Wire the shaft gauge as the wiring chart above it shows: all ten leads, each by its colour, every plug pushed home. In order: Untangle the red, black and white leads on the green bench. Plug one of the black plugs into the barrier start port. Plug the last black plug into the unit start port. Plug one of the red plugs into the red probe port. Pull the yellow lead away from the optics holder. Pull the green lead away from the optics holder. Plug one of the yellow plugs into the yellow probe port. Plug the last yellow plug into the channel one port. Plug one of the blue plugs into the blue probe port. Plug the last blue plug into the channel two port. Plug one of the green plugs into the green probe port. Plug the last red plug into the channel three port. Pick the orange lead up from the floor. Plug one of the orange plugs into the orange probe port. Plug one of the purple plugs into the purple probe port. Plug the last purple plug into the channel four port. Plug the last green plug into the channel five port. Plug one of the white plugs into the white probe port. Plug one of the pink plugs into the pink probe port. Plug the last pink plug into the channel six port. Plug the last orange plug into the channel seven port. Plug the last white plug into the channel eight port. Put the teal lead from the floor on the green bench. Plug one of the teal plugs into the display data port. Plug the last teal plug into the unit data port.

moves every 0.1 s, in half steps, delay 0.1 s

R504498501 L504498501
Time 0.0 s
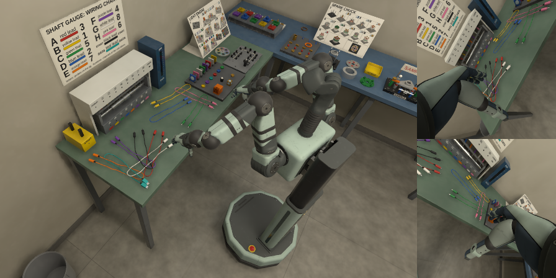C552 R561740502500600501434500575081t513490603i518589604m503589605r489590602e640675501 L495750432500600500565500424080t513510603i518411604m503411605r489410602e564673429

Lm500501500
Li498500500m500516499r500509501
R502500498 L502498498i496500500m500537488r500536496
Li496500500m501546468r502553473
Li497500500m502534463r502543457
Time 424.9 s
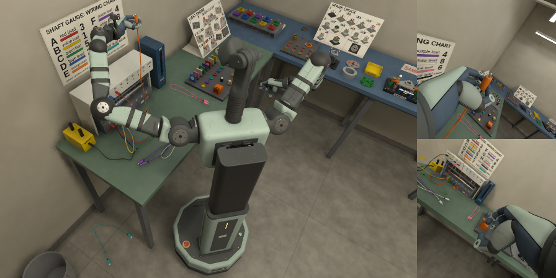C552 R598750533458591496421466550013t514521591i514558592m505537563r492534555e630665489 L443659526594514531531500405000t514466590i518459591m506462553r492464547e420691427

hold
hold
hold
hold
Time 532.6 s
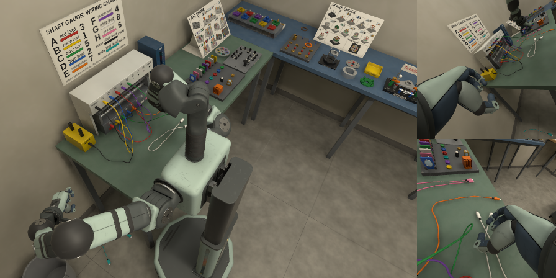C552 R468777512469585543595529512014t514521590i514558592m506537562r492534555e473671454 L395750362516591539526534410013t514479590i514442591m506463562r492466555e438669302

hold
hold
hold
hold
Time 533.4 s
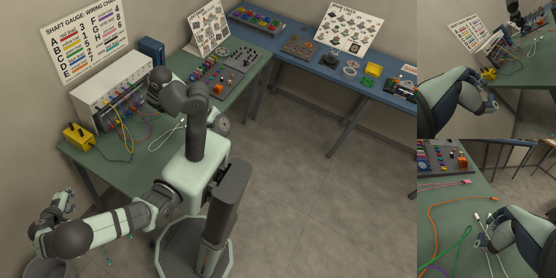C552 R470779513476585547597525503014t514521590i514558592m506537562r492534555e471674456 L395750362516591539526534410013t514479590i514442591m506463562r492466555e438669302

R521524508503534484500e485542534
R524524511503534484500
R524524511501534484500
R524524511501536484500
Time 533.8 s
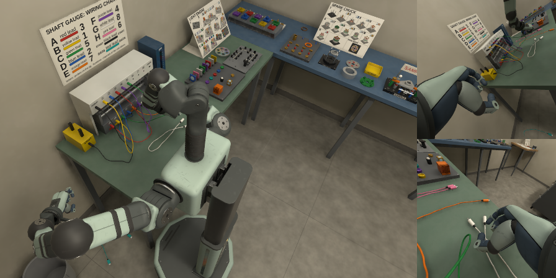C552 R475784515498586551597514480014t514521590i514558592m506537562r492534555e468682462 L395750362516591539526534410013t514479590i514442591m506463562r492466555e438669302

R522532510499536484500
R520542510499534484500
R520556514499530485500
R517562516498522489500e499584545
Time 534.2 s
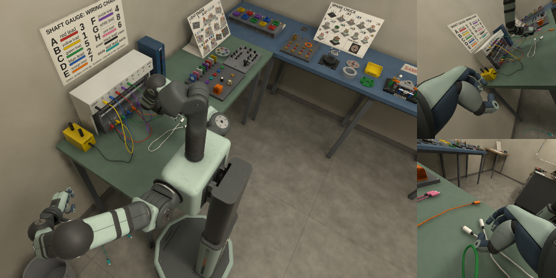C552 R479791516519585549591504459014t514521590i514558592m506537562r492534555e466692467 L395750362516591539526534410013t514479590i514442591m506463562r492466555e438669302

R517554518499514494500e506572542
R515540515498506498500
R510522510500502500500
hold
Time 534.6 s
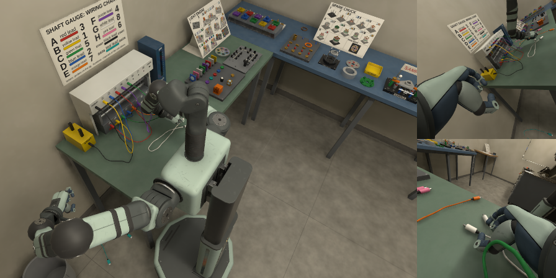C552 R482801520527585546587500451014t514521590i514558592m506537562r492534555e466706475 L395750363516591539526534410013t514479590i514442591m506463562r492466555e438669302

hold
hold
hold
hold
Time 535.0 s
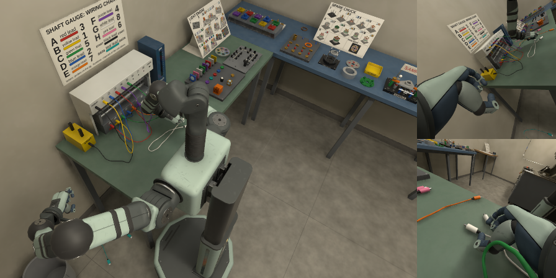C552 R482802520527584547587500450014t514521590i514558592m506537562r492534555e466707475 L395750362516591539526534410013t514479590i514442591m506463562r492466555e438669302

R513508507
R522518512
R526526515498500502500
R520528512
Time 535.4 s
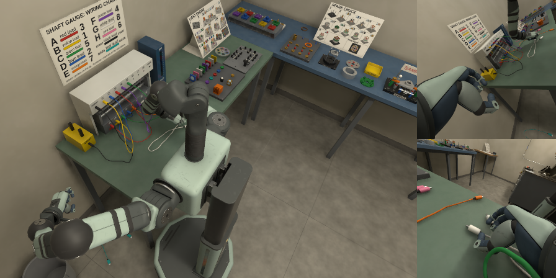C552 R484804522527584546587500450014t514521590i514558592m506537562r492534555e467709476 L395750362516591539526534410013t514479590i514442591m506463562r492466555e438669302

R515526509
R507524505
R504520503
R504516501
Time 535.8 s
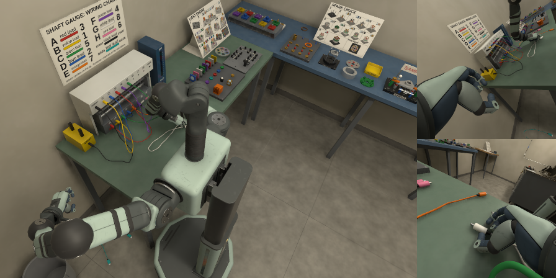C552 R486810524526585546587500451014t514521590i514558592m506537562r492534555e468714479 L395750362516591539526534410013t514479590i514442591m506463562r492466555e438669302

hold
hold
hold
Ri500499500
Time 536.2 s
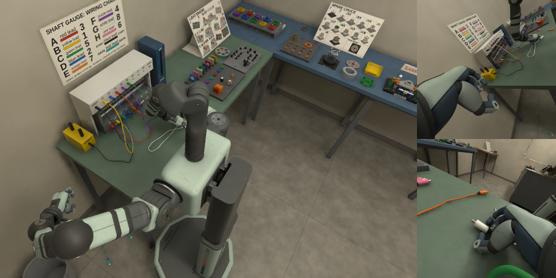C552 R486811524526585546587500451014t514521590i514558591m506537562r492534555e468715479 L395750362516591539526534410013t514479590i514442591m506463562r492466555e438669302

Rt500502500i500498500
R504500501t500504500i500495500
R504498501t500505500
Ri501495500
Ri501495500
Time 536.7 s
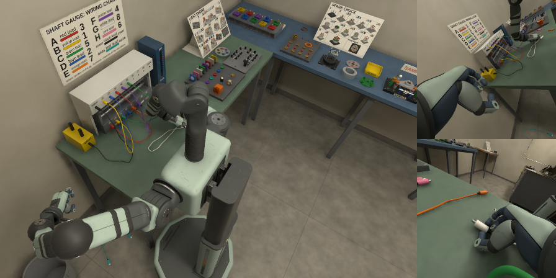C552 R486811524526585546587500451008t515525590i515554591m506537562r492534555e468715479 L395750362516591539526534410013t514479590i514442591m506463562r492466555e438669302

Rt500502500i501495500
Rt500502500i500495500
Rt500501499i500498499
R502496500t501506497i501494497m500500498r500500498
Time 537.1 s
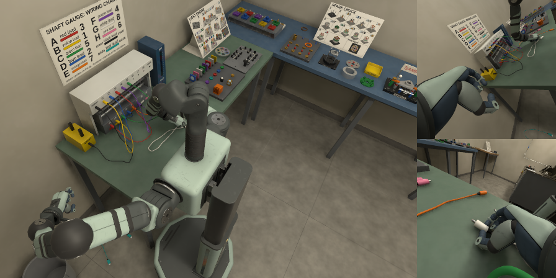C552 R486811524526585546587500451005t515526591i515549592m506537562r492534555e468715479 L395750362516591539526534410013t514479590i514442591m506463562r492466555e438669302

R502486500t501510495i502490494m500500497
R502474500t501511495r500500497
R502462500i502490495m500500497
R502460500t501510496r500500498
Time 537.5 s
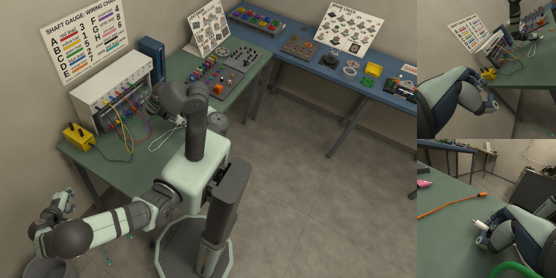C552 R486808524526585546587500451003t515527590i515548591m506537559r492534553e468712479 L395750362516591539526534410013t514479590i514442591m506463562r492466555e438669302

R502474500m500500497r500500498
Rr500500498
hold
Rm500500498r500500498
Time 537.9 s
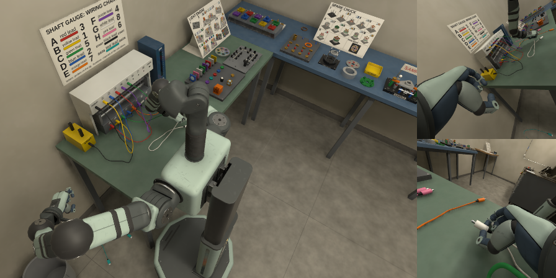C552 R486803524526585546587500451003t514527590i516548591m506537556r492534550e468707478 L395750362516591539526534410013t514479590i514442591m506463562r492466555e438669302

hold
Rm500500498r500501498
R502496502502494500500t502514493i502487492m500501498
R500494510504486503500
R497490518505478507500t502515492i502486491r500501499
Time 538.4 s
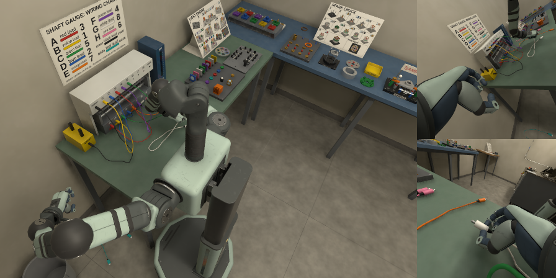C552 R486802524524585547588501453003t514527590i516548591m506538553r492535548e468707478 L395750362516591539526534410013t514479590i514442591m506463562r492466555e438669302

R493486523504470509500
R493484527504466511500
R494484529504464511500
R494484529504462511500
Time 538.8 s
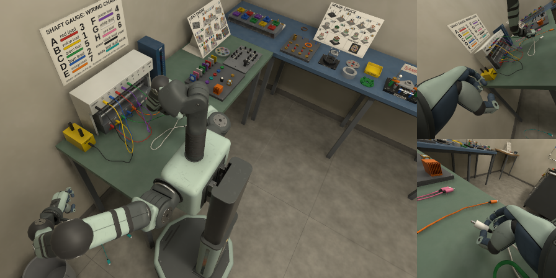C552 R484800529508584553596508473002t514528589i516548591m506538553r492535547e468702477 L395750362516591539526534410013t514479590i514442591m506463562r492466555e438669302

R492484529504462513500
R492484529504464513500e505474495
R491486527504464513500
R483488523502464513500
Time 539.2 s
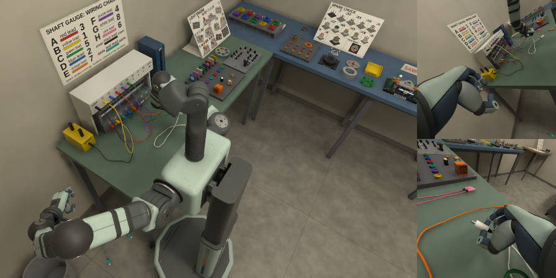C552 R480796536484582555598517503002t514528589i516548591m506538553r492535547e470694476 L395750362516591539526534410013t514479590i514442591m506463562r492466555e438669302

R476492520500464512500
R470494517500464512500
R467496514500462512500
R465498513497462514500
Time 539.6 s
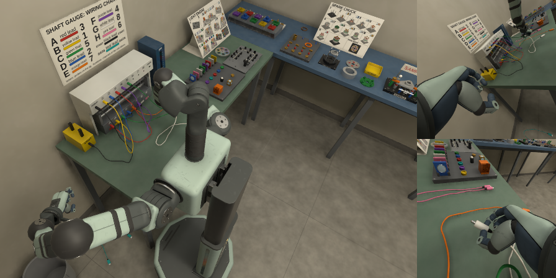C552 R473795539463580547592526528002t514528589i516548591m506538553r492535547e472691477 L395750362516591539526534410013t514479590i514442591m506463562r492466555e438669302

R463498513495464513500
R463496513496464511500
R463498513496462511500
R461500513494462511500
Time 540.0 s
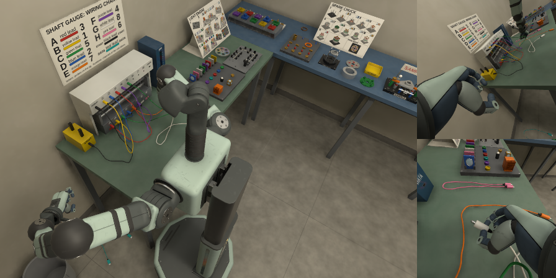C552 R464794541446578533579534551002t514528589i516548591m506538553r492535547e476688480 L395750362516591539526534410013t514479590i514442591m506463562r492466555e438669302

R461502513494464511500
R453510511494464511500
R444520507494464511500
R436528506492466509500
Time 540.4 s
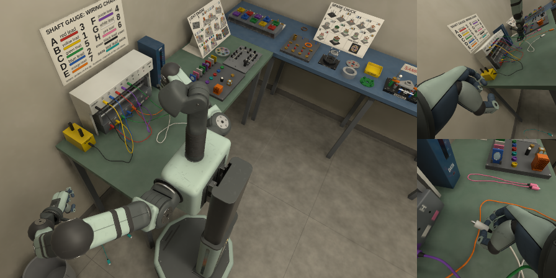C552 R454797543434574514561542567002t514528589i516548591m506538553r492535547e479691485 L396750362516591539526534410013t514479590i514442591m506463562r492466555e438669302

R433532507492470509500t503515493r500501500e495546515
R438530514495478505500
R443522521497488504500
R455512524
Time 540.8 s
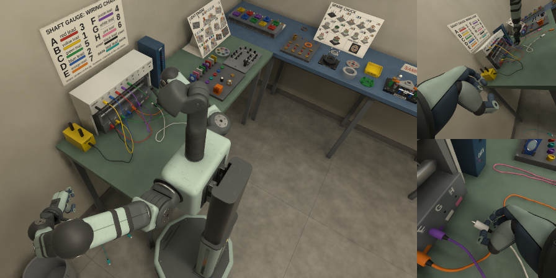C552 R441802544431572500548546574002t514528590i516548591m506538553r492536547e478698487 L395750363516591539526534410013t514479590i514442591m506463562r492466555e438669302

R468506518
R482504511500500500500
hold
hold
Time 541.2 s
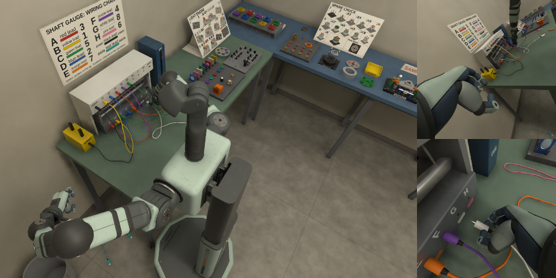C552 R435804548431572499547547575002t514528590i516548591m506538553r492536547e477704488 L395750362516591539526534410013t514479590i514442591m506463562r492466555e438669302

hold
R483500513498508498500
R465502524499514494500
R465502522
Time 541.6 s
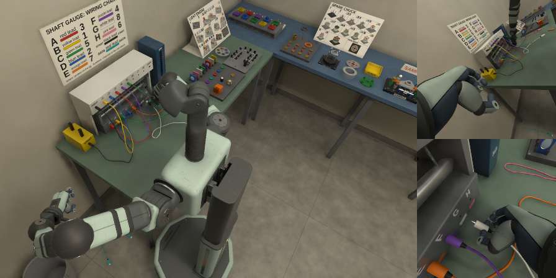C552 R431804550432573502552546572002t514528590i516548591m506538553r492536547e476707488 L396750362516591539526534410013t514479590i514442591m506463562r492466555e438669302

R479500512500504498500
R493498507
R495496503
hold
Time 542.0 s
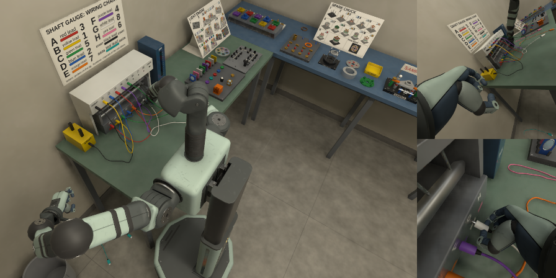C552 R428804552433574503554546571002t514528590i516548591m506538553r492536547e475710487 L395750362516591539526534410013t514479590i514442591m506463562r492466555e438669302

R498498502
Rt504515493
hold
hold
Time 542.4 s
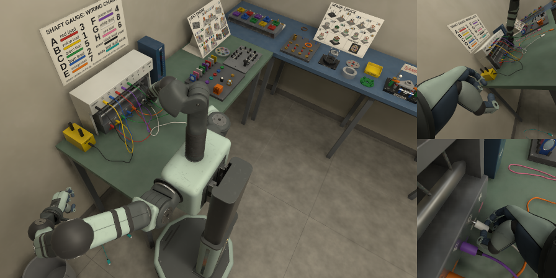C552 R428804552433574503554546571002t514528590i516548591m506538553r492536547e475711487 L395750362516591539526534410013t514479590i514442591m506463562r492466555e438669302

R500494502t505516492i503485490
R501492504i503484489
R501490506t505517491
R501490506i504484490
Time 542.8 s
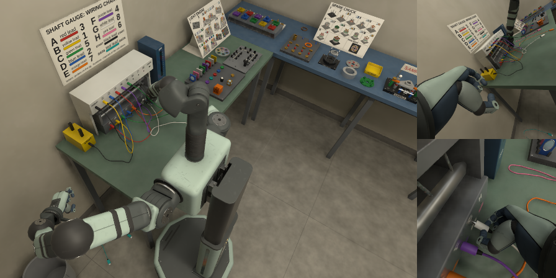C552 R428804552433574503554546571002t514528590i515548591m506538553r492536547e475710487 L396750362516591539526534410013t514479590i514442591m506463562r492466555e438669302

R497490507
R490492508
R486492508t503517491
R482492509
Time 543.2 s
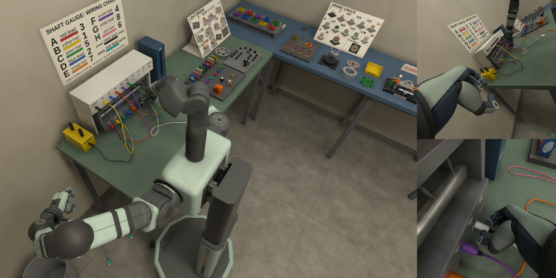C552 R427803553433574503554546571002t513528590i515548591m506538553r492536547e475710487 L396750362516591539526534410013t514479590i514442591m506463562r492466555e438669302

R480492508
R480492508
hold
hold
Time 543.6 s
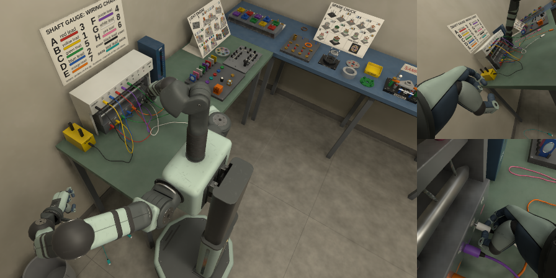C552 R427803553434575503555546570002t510529589i515548591m506538553r492536547e475712487 L396750362516591539526534410013t514479590i514442591m506463562r492466555e438669302

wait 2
R487494506
R489494506
R491496504
R493496505
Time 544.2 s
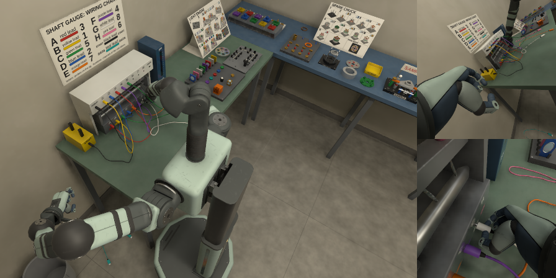C552 R427803553433574503555546570002t510529589i515548591m506538553r492536547e475712488 L396750362516591539526534410013t514479590i514442591m506463562r492466555e438669302

hold
hold
R493496505t506514493i503486491m500499501
R493496503t505506498i501495496m500499504r500498504
Rt504496501i499506500m500500505r500499504
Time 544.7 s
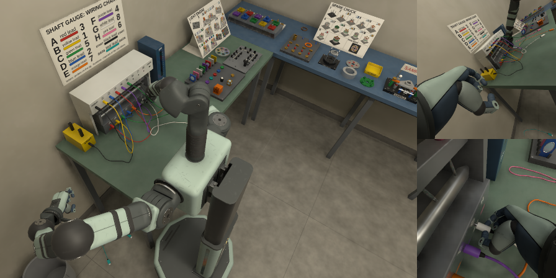C552 R427803553433574503554546571002t510528589i515548591m506537554r492536548e475711488 L396750362516591539526534410013t514479590i514442591m506463562r492466555e438669302

Rt504493502i499510500m500499507r500498506
Rt503492502i499509501m500499506r500499507
Rt501495501r500499506
Rt500498500i500501500m499500504r500500503
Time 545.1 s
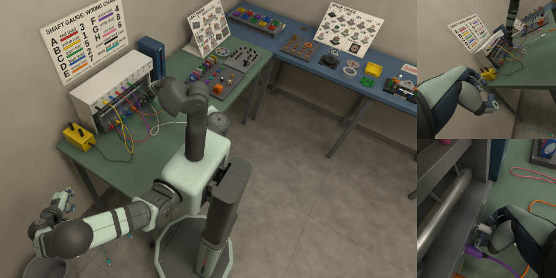C552 R426802554433574504554545571014t515521591i514558592m506536560r492534556e475711488 L395750362516591539526534410013t514479590i514442591m506463562r492466555e438669302

R503500496r499500500
R507502493500496502500m499501503r500500499
R514504491502494502500m500501503
R520502490502492502500m500501503
